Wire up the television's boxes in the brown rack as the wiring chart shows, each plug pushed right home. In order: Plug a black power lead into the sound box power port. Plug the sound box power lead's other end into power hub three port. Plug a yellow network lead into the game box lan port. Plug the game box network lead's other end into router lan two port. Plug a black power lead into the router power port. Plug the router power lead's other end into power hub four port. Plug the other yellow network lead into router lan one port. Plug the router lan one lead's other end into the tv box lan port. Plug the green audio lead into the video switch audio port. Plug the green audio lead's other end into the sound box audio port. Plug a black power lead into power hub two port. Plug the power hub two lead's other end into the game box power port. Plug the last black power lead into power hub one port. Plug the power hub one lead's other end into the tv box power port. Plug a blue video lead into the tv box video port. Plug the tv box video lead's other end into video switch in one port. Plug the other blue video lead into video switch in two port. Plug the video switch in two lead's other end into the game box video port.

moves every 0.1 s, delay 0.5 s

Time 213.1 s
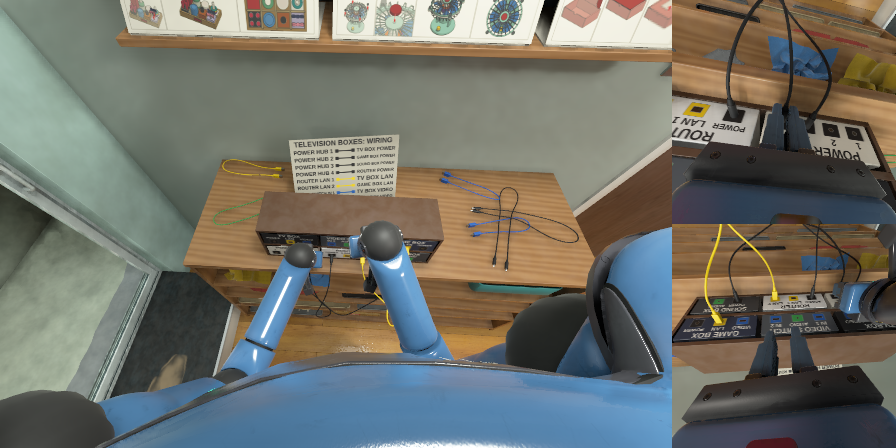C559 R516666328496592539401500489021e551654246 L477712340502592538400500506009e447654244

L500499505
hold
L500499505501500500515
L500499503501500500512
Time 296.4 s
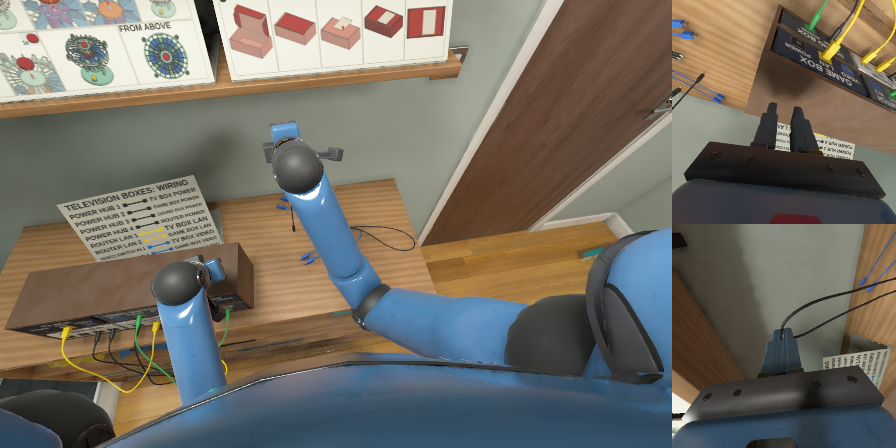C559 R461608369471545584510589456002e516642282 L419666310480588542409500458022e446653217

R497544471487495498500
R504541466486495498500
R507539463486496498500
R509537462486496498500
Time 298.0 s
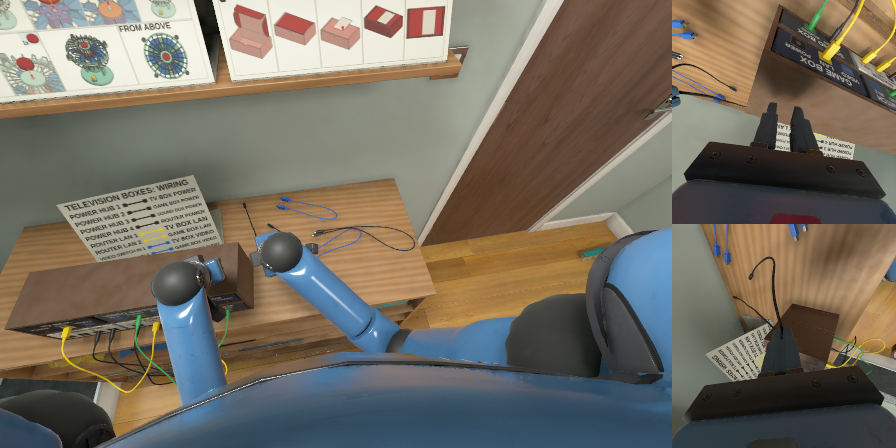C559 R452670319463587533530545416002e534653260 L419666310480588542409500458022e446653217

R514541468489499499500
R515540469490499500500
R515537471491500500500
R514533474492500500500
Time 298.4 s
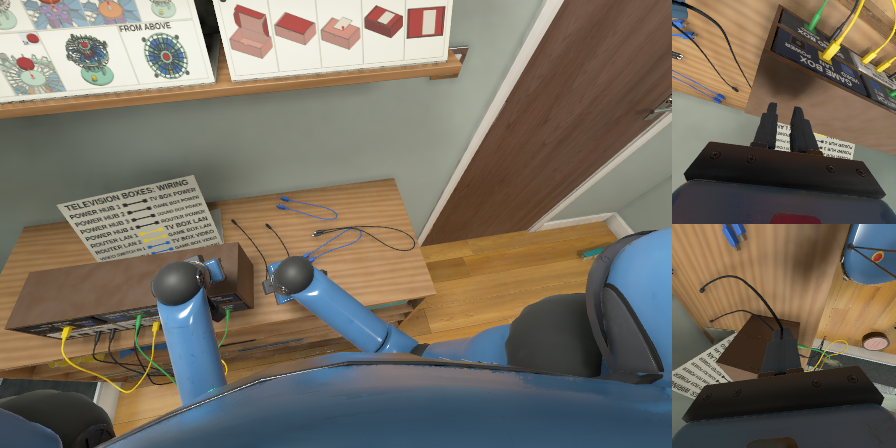C559 R458687303465592517533529410002e545654253 L419666310480588542409500458022e446653217

R512526479494500500500
R510518485496500500500
R506509492497500500500
hold
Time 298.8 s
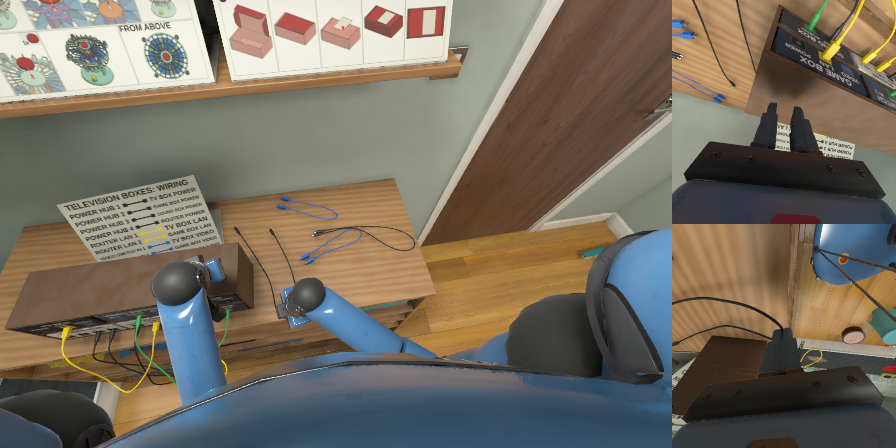C559 R464705290465594503534515407002e553654247 L419666310480588542409500458022e446653217

R500500500
hold
R500500500500501500519 L500500502
L500501511500499500500
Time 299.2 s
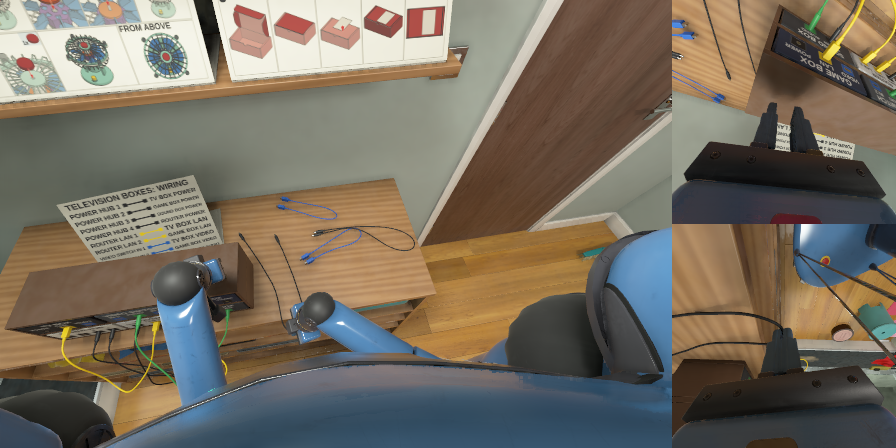C559 R468713283465594496534509406002e558654245 L419666310480588542409500458022e446653217

R500502500 L501503523499497499500
R500503500 L503504537499495499500
R500503500 L505503548499494499500
R501502501 L508501556498493499500
R503499503500502501500 L510500560498493499500
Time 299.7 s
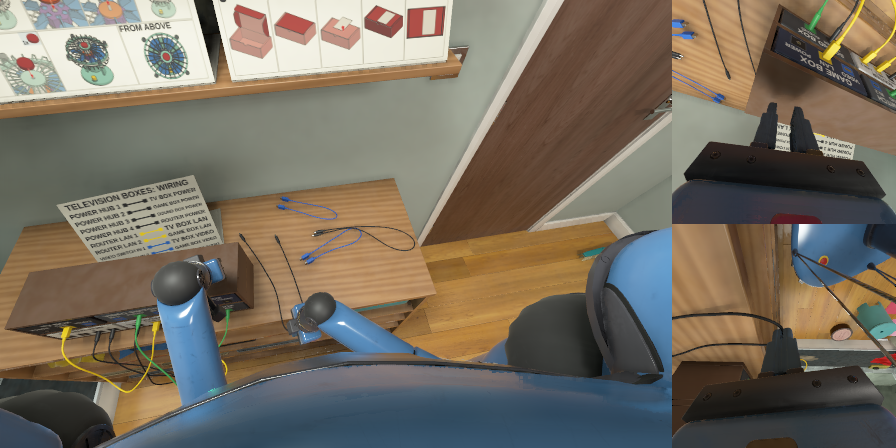C559 R469713283465594496533508406002e558654245 L419666311480588542409500458022e446654220

R505493506499505501500 L508501560499493499500
R508487509499509501500 L504505559498494499500
R512477517498515501500 L495516554498495498500
R514470527498520501500 L486527546498496498500
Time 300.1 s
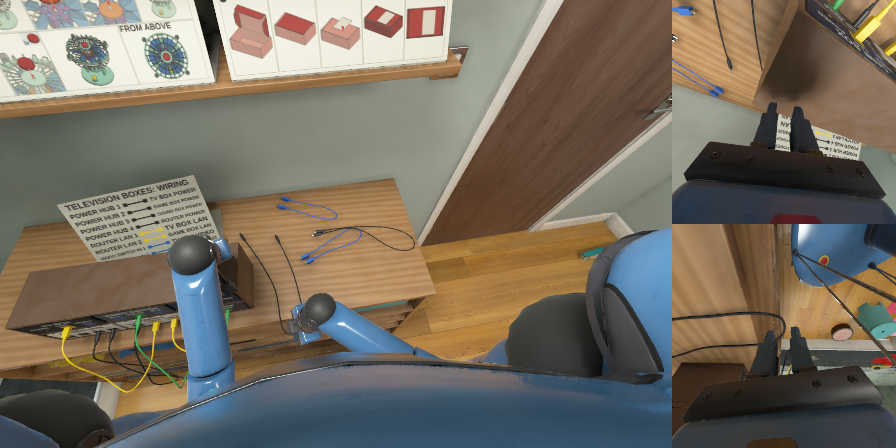C559 R469714283465594496533508406021e558654245 L420668329478589539413500451022e442654240

R510472538498526502500 L482533530498498498500
R506478547498530502500 L484534516498499498500
R503483553498531502500 L488533506
R502486555499531502500 L491532500500500499500
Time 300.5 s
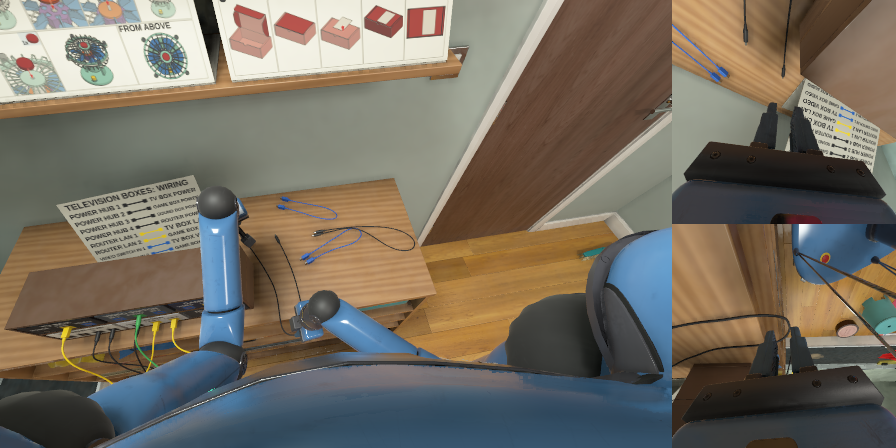C559 R471710286464593499523507403021e560653243 L423670355476591533418499442022e441648265

R502489557499531502500 L494531496
R502491559499531502500 L496529495
R500494561500530502500 L496527495
R497496560501528501500 L497524496
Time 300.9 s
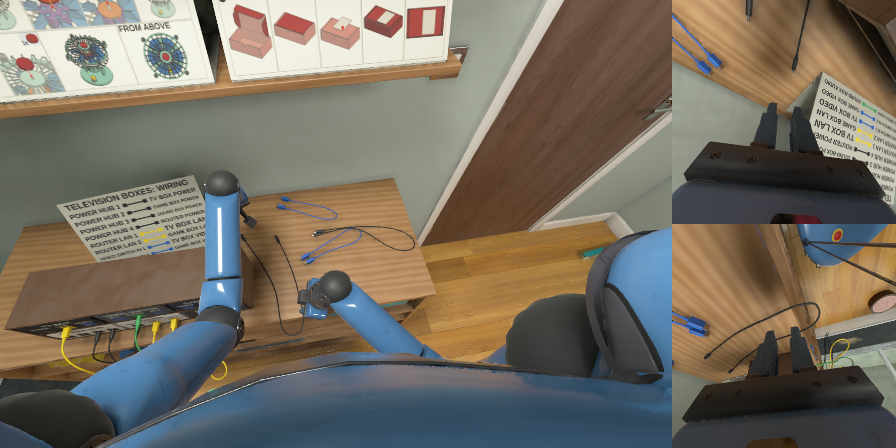C559 R476699304462592510483504402021e554654245 L416684367477593529421499439022e438645272

R494499553501524501500 L498519498500499499500
R491500544501520501500 L499514499
R492500534501515500500 L500509500500500500500
R494499525501510500500 L501506499
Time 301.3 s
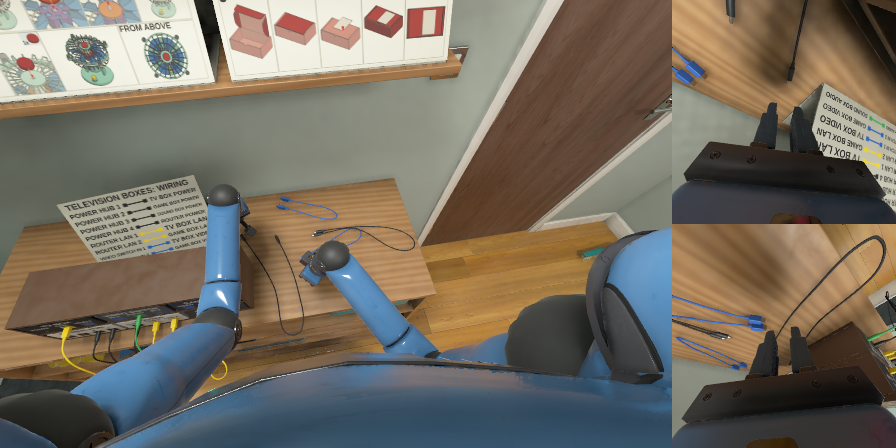C559 R476695330468591525440500420021e544654256 L414697366478593529421500439022e437646270

R496499512500505500500 L501503499
R499499503
hold
R500500500501500500500
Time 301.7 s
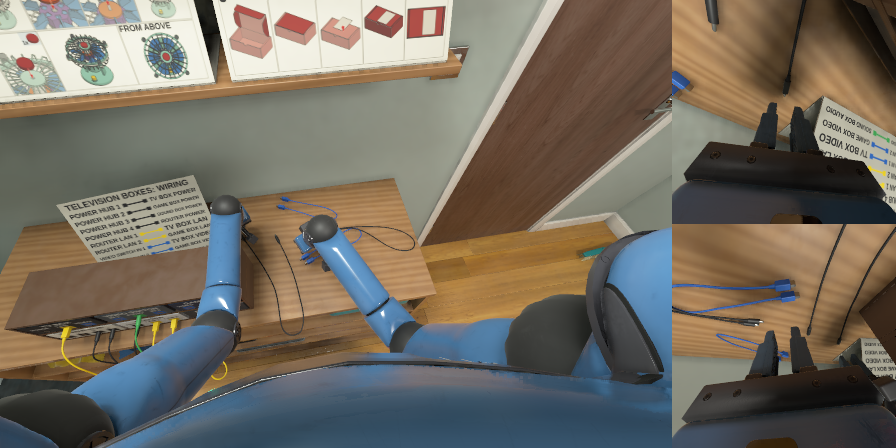C559 R474694351476591535416500445021e535651269 L413705365478593529421500439022e437646269

hold
hold
L500512499
L501523498500499500500
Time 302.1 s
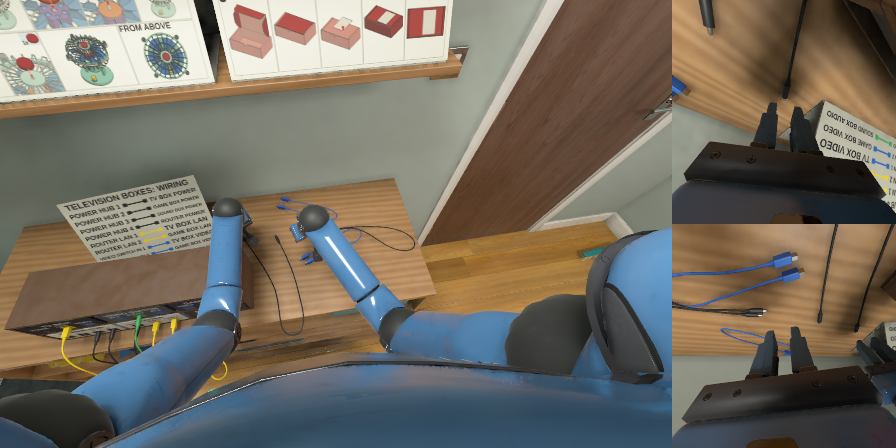C559 R472694356479591536413500451021e533650272 L413706365478593529421500439022e437646269

L501525499
L500520500
L500514500
L500508499
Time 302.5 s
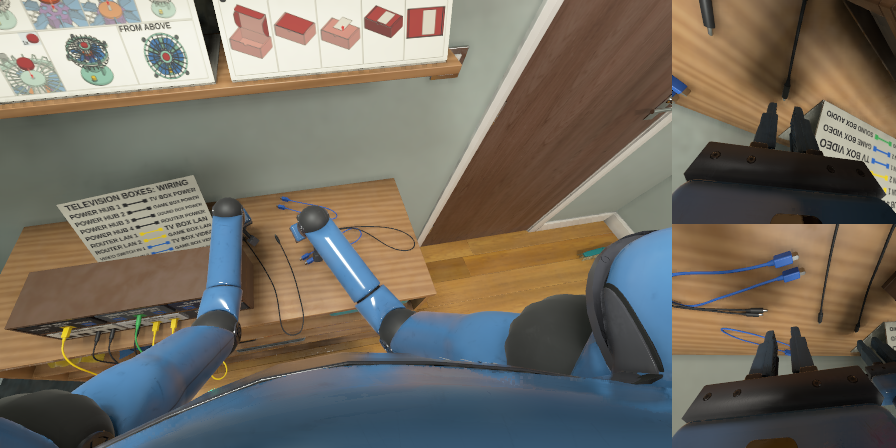C559 R472694356479590537413500451021e533650271 L413707365478593529421500439022e437646269

L500503499
L500501499
hold
L500500500500500500478
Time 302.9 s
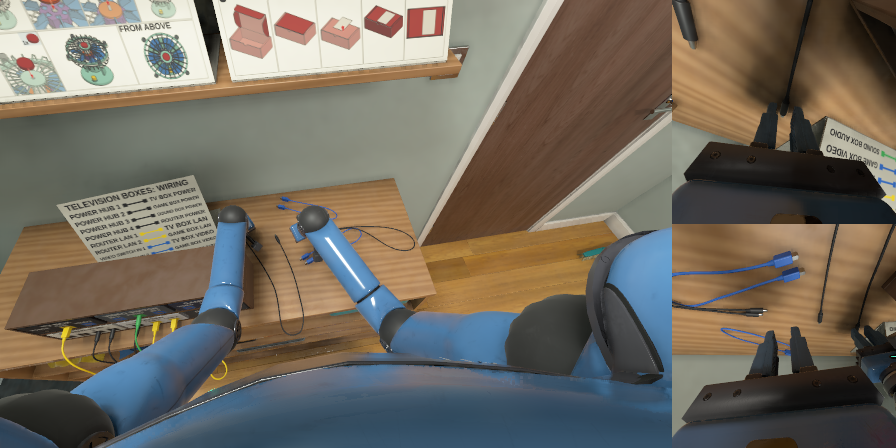C559 R472694356479590537413500451021e533650271 L413717365478593528421500438022e437645271

hold
hold
hold
hold
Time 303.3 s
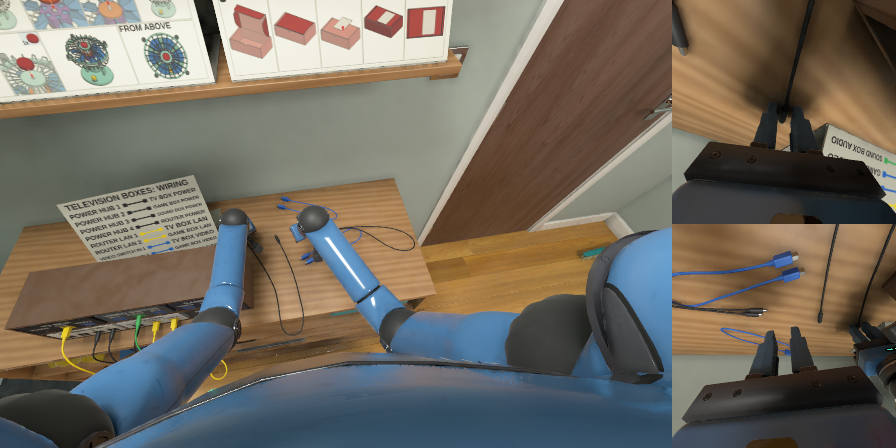C559 R472694356479590537413500451021e533650271 L413718365478593528421500438022e437645271

hold
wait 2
L503488501
L505474502
R498500500 L507462502
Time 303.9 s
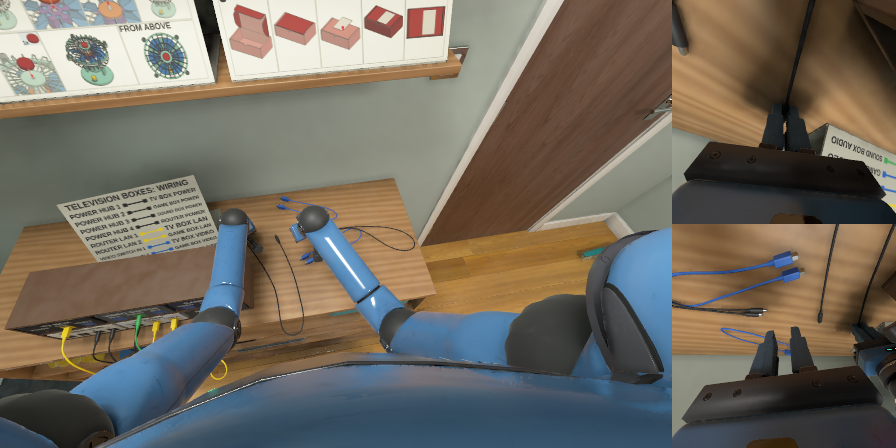C559 R472694356479590537413500451021e533650271 L413718365478593528421500438009e437645271

R495500502 L509452500499501500500
R488501505 L509444498500502501500
R481502508 L506440494501503501500
R472504510499499500500 L501440487501504501500
R466506512 L496444480501505501500
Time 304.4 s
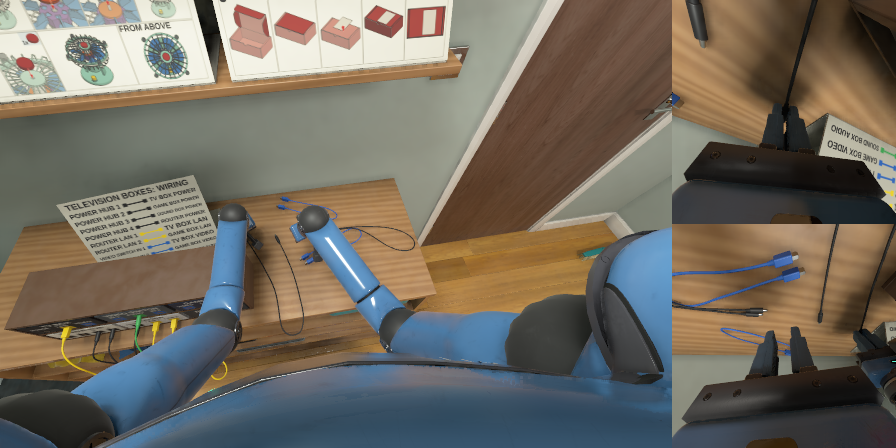C559 R472695356479590537413500451021e533650271 L415708365478593529421500438009e438646269

R465511510 L489456467502507501500
R467516506 L485469455502509501500
R473516502 L485481453502508501500
R480514500 L487488458502507502500
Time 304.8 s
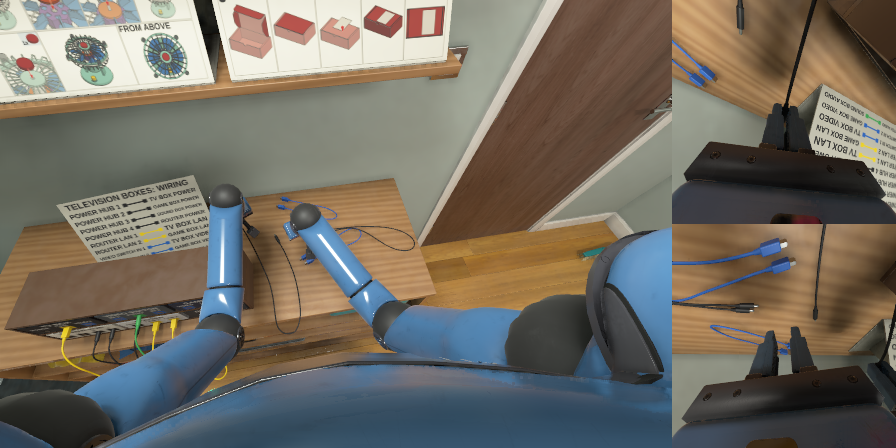C559 R463696360479591536413500450021e527647277 L418683362478592531419500442009e439647267

R487512499 L491492466501506502500
R491508499 L495494476500504501500
R496505499500499500500 L498497488500502500500
hold
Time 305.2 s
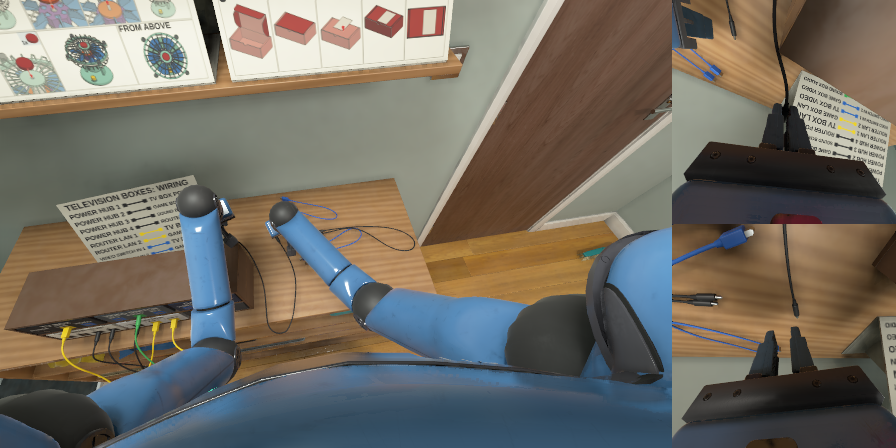C559 R450702363479591536413500450021e517641284 L413668345481591537412501452009e438651254

R500500500
hold
R500499500
L500499499
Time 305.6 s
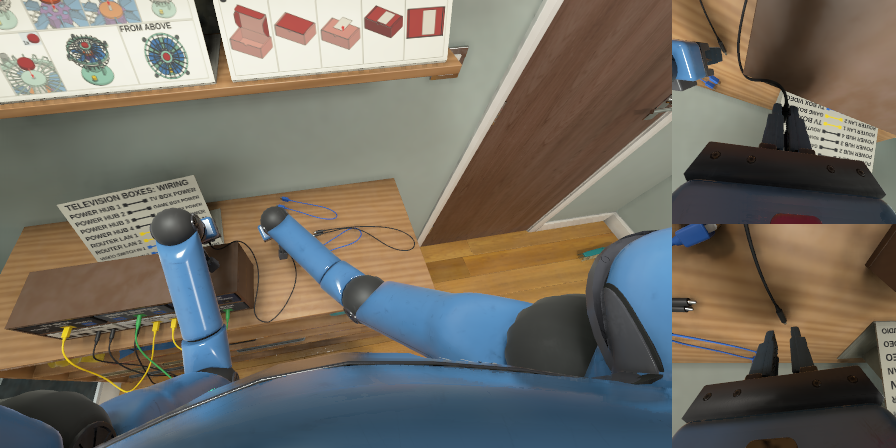C559 R445706363479591536414500450021e513639286 L410665335482590539409500458009e439653245

hold
hold
hold
hold
hold
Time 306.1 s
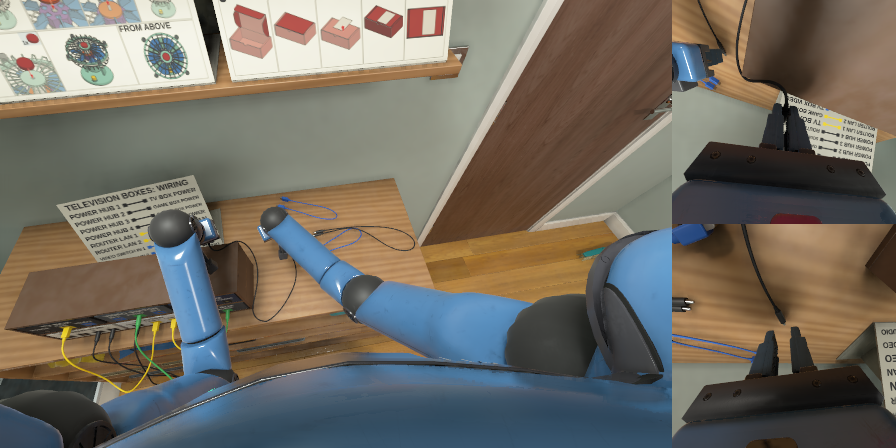C559 R445706363479591536414500449021e513639286 L410665334482590539409500458009e439653245

hold
R500503501501496500500
R501507503501491500500
R502511504500489500500
R500513504500490501500
R500518501500493501500 L500500500
R501521500
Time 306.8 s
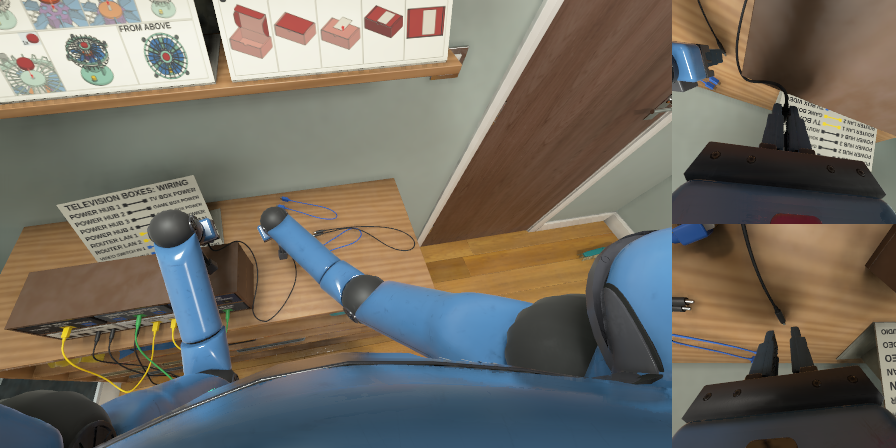C559 R445707363478591536415500447021e513639286 L410665334482590539409500458009e439653245

R500516500
R500509500
R500504499
hold
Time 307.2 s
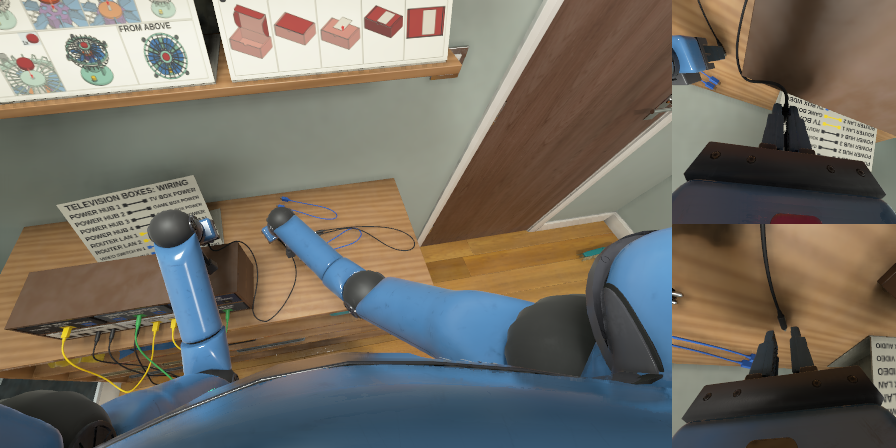C559 R445713364472590533423500436021e514638288 L410665334482590539409500458009e439653245

hold
R500500500500500500479
hold
R500499500
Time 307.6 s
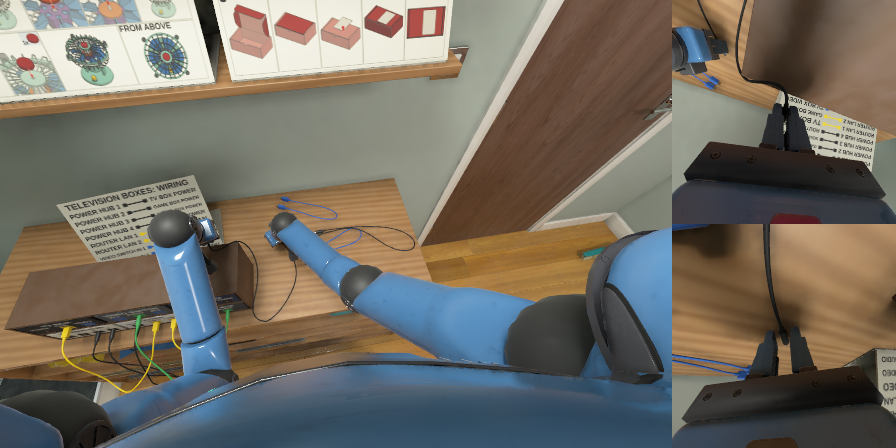C559 R446718364472590532424500435021e512636290 L410665334482590539409500458009e439653245

hold
hold
hold
hold
hold
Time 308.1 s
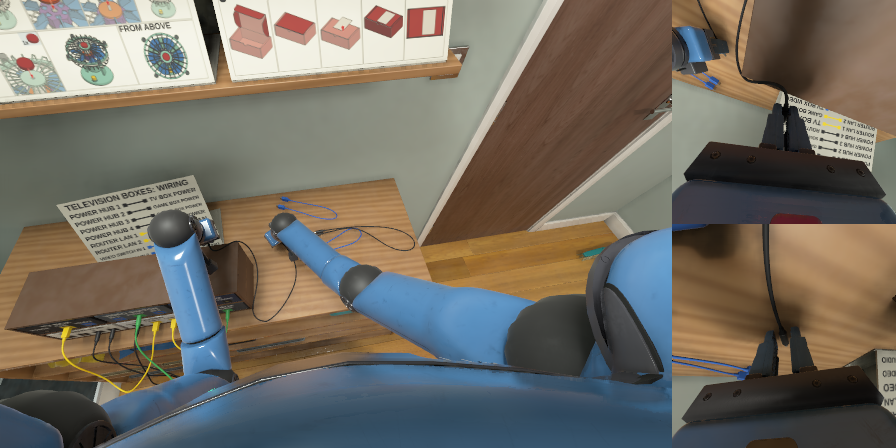C559 R445718364472590533424500435010e512636290 L410665334482590539409500458009e439653245

hold
R501492499500501500500
R503483499500502500500
R506474497500503500500
R509467495501504500500
R517462492501505499500 L500500498500501501500
R526459491500506499500 L500500496500502501500
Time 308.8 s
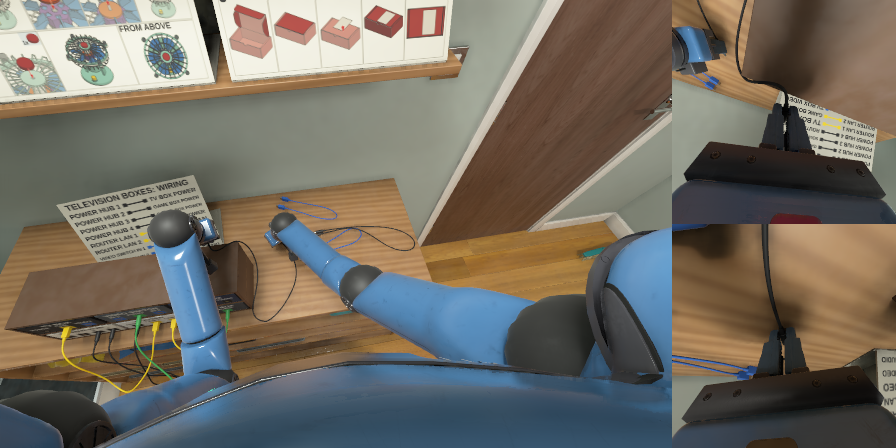C559 R446718364472590532423500436010e513637289 L410665334482590539409500458009e439653245

R536461490500508500500 L501500493500503500500
R543465489501509500500 L501500490500504499500
R549470488501510500500 L501500488500504500500
R552473488500510500500 L501500487500505500500
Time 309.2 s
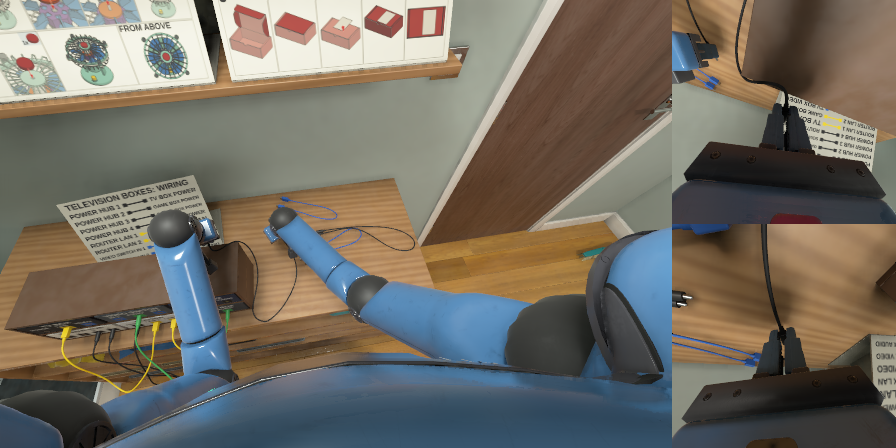C559 R449705363474590535420500440010e519643283 L410665334482590539409500458009e439653245

R553477487500510500500 L501500486500506500500
R553480486500510500500 L501500484500506500500
R554481484501510500500 L502499484500507500500
R554482482501511500500 L503499484500507500500
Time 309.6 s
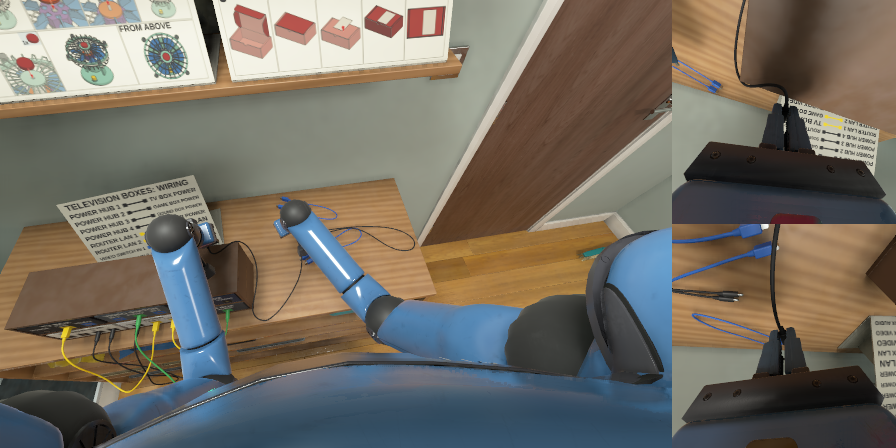C559 R465689358478590539414501450010e530649273 L410666331484590540407500462009e440654241

R553483479500511500500 L504499483501507500500
R552484478500511499500 L504498482501508500500
R550484476501510499500 L504497482501508500500
R546484474501510500500 L505497483501507501500
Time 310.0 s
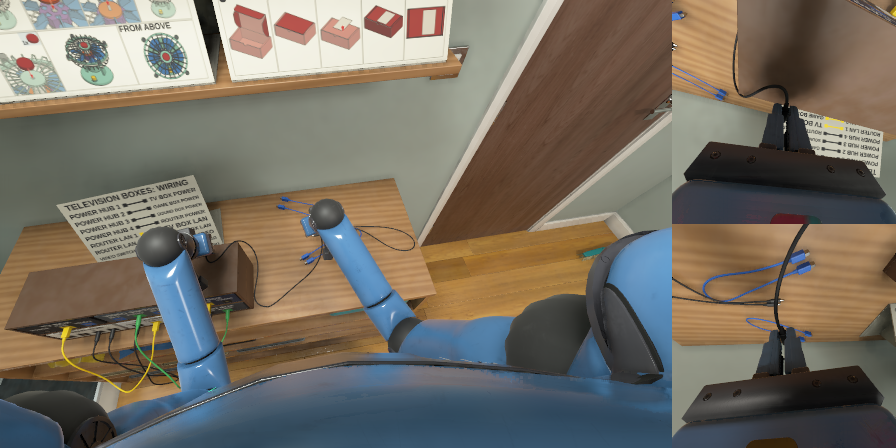C559 R488679352483589542407500463010e541653263 L410666325487590542404500471009e442654235

R540485476500509500500 L505497486501506501500
R533486479500508499500 L504497488501505500500
R524489482500506499500 L503497491501504500500
R517493486500505499500 L502498493501504500500
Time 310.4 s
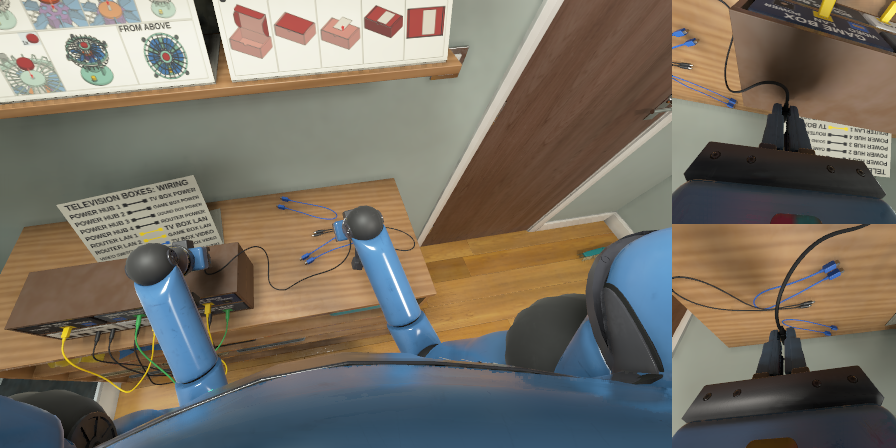C559 R511671343490589545402500478010e549654250 L412665317493589544402500482009e444654228

R509496493
hold
hold
L501500500
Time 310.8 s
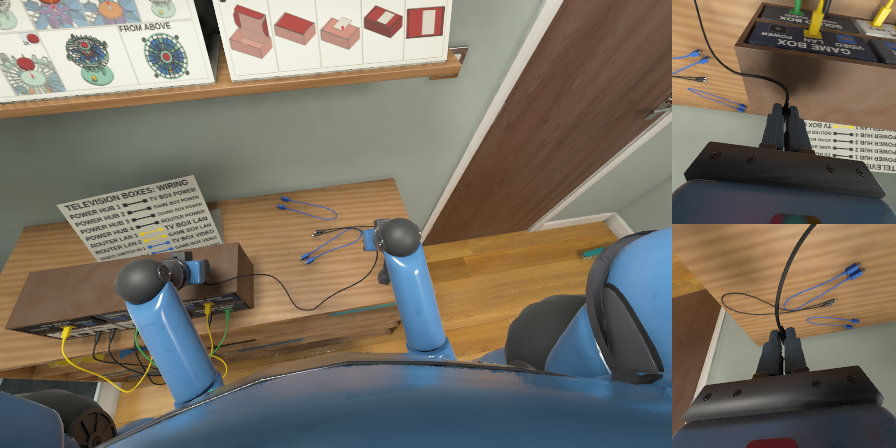C559 R527664333495588547400500490010e552654240 L414664311496588546400500491009e447654223

hold
hold
B500501500
B499505501
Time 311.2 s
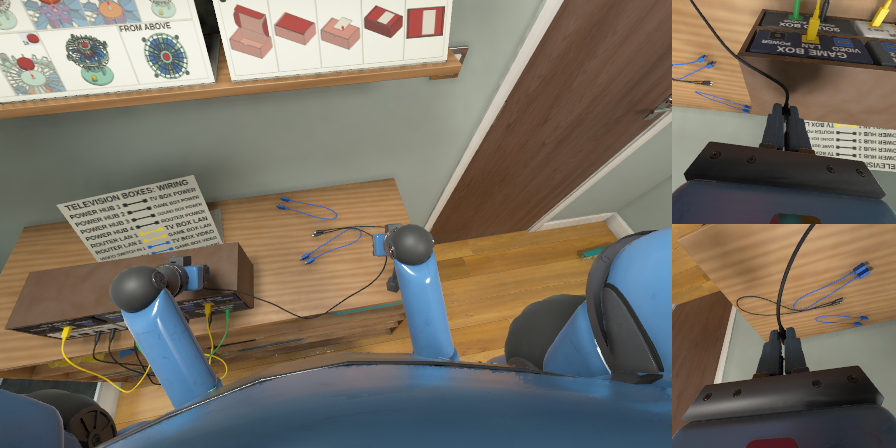C559 R531663330498588547400501494010e553654238 L414663310497588547400500494009e448654222

R500500500 B497510502
B496515502
B495521503
B494527504
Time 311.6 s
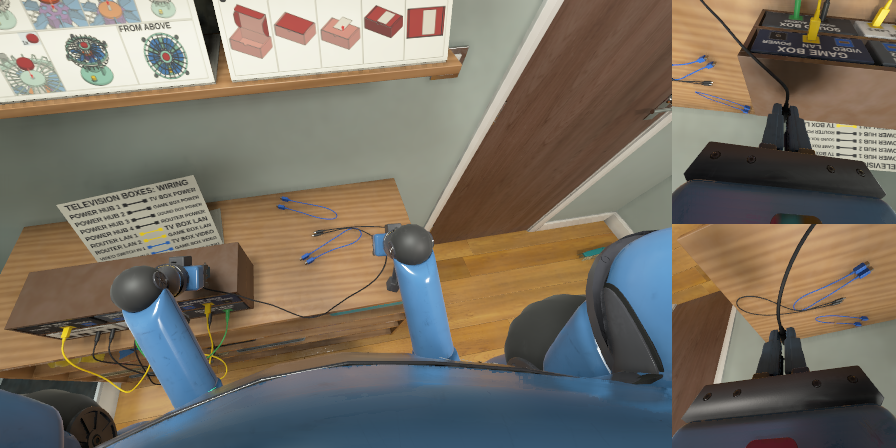C559 R530663330498588547400501494010e553654238 L415663310497588547400500494009e448654222

B492531504
B491535505
B490539506
B489543506
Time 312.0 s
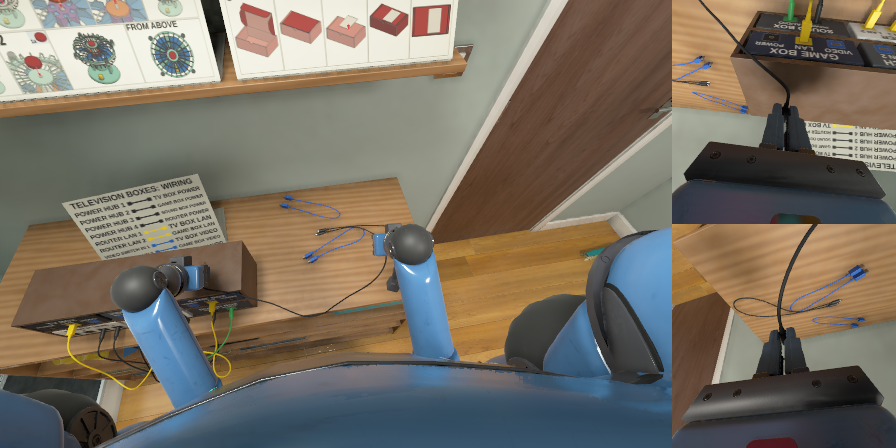C559 R530663330497588547400500494010e551653237 L414663310497588547400500494009e446654221

B488546506
B488548507
B488550508
L499500500 B487551507
